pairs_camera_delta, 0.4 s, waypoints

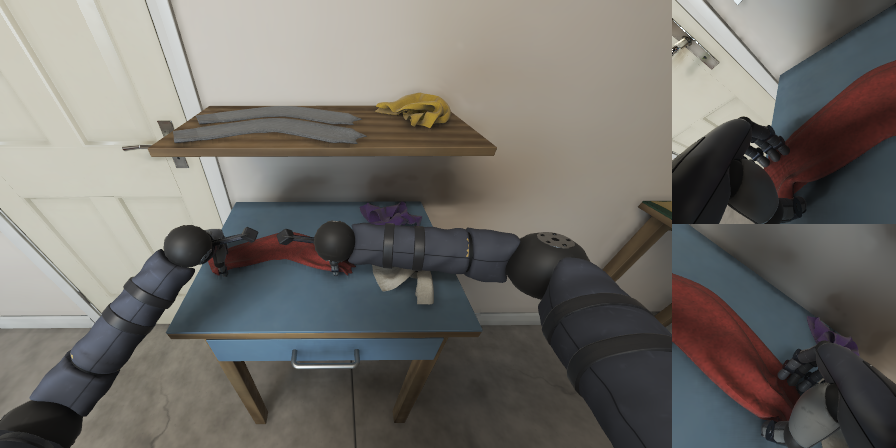R 6 92 666, 2 70 71, 17 -70 69, 52, tips 15 12 125, 21 79 126, 4 79 126, -13 80 123, -29 83 110. L -287 95 662, -5 68 73, 34 70 -63, 52, tips 15 -13 124, 21 -80 126, 4 -80 126, -13 -80 123, -29 -82 110. Base. Head 0 38. Camera 1308, 0 -79 -62

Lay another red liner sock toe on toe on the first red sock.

R: position x=+0 y=-1 z=+1 rotation rx=-2.1 ry=-0.2 rz=+0.2 grip=+9 thumb thumb_x=+0 thumb_y=-3 thumb_z=+0 index index_x=+0 index_y=+5 index_z=+0 middle middle_x=+0 middle_y=+6 middle_z=+0 ring ring_x=+1 ring_y=+5 ring_z=-1 little little_x=+2 little_y=+4 little_z=-2 | L: position x=-1 y=+0 z=+0 rotation rx=-1.9 ry=+0.4 rz=-0.4 grip=+8 thumb thumb_x=+0 thumb_y=+4 thumb_z=-1 index index_x=+0 index_y=-5 index_z=-1 middle middle_x=+0 middle_y=-5 middle_z=+0 ring ring_x=+1 ring_y=-5 ring_z=-2 little little_x=+1 little_y=-4 little_z=-1 | head pan=+0.1 tilt=-0.1
